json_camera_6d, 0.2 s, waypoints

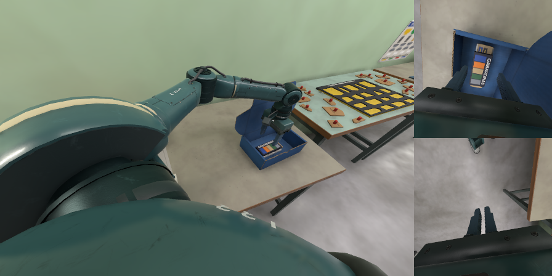R 474 213 205, 0 69 72, -37 -67 64, 9. L 274 -3 615, 0 69 72, -42 -66 63, 66. Base. Head 48 46. Camera 557, 0 -69 -72
{"right": {"position": [0.474, 0.213, 0.205], "rotation": [-0.928, 0.268, -0.259, -0.373, -0.668, 0.644], "gripper": 0.009}, "left": {"position": [0.274, -0.003, 0.615], "rotation": [-0.908, 0.298, -0.293, -0.418, -0.656, 0.629], "gripper": 0.066}, "base": [0.000, 0.000, 0.000], "head": [0.836, 0.804]}

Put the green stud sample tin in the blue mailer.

{"right": {"position": [0.473, 0.213, 0.205], "rotation": [-0.928, 0.269, -0.258, -0.373, -0.667, 0.645], "gripper": 0.010}, "left": {"position": [0.213, 0.014, 0.597], "rotation": [-0.905, 0.302, -0.300, -0.425, -0.651, 0.629], "gripper": 0.066}, "base": [0.000, 0.000, 0.000], "head": [0.836, 0.804]}
